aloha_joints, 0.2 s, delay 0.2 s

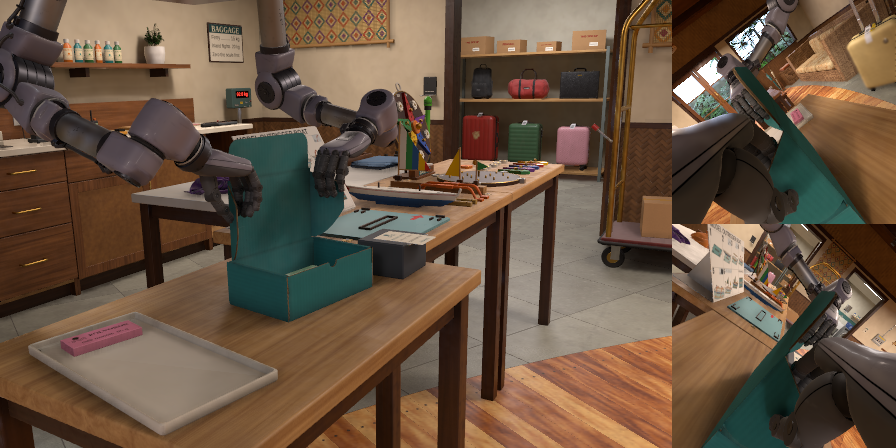R joints -27 16 100 -111 73 80, 216 -123 182, 2 26 -97, 8 96 26, 9, tips 14 35 123, 22 59 124, 5 61 124, -12 59 122, -31 60 109. L joints -15 15 92 -114 89 75, 248 132 183, -4 -25 -97, 15 95 -26, 9, tips 15 -36 123, 22 -59 124, 5 -61 124, -12 -59 121, -31 -60 110. Torso joints 702. Base. Camera 974 -936 406, -54 81 -22, 84 55 -2
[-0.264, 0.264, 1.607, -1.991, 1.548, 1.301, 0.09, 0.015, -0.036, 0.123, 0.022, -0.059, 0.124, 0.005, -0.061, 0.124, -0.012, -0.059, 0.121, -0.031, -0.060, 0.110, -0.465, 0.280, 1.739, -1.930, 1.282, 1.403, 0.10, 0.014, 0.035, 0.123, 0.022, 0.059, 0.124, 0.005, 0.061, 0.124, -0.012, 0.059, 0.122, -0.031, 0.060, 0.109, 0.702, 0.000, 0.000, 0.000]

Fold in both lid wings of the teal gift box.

[-0.267, 0.206, 1.627, -2.045, 1.535, 1.335, 0.00, 0.015, -0.045, 0.120, 0.022, -0.055, 0.123, 0.005, -0.058, 0.124, -0.012, -0.056, 0.121, -0.031, -0.057, 0.110, -0.449, 0.217, 1.747, -1.994, 1.281, 1.446, 0.00, 0.016, 0.045, 0.120, 0.022, 0.055, 0.123, 0.005, 0.058, 0.123, -0.012, 0.057, 0.122, -0.031, 0.058, 0.109, 0.702, 0.000, 0.000, 0.000]
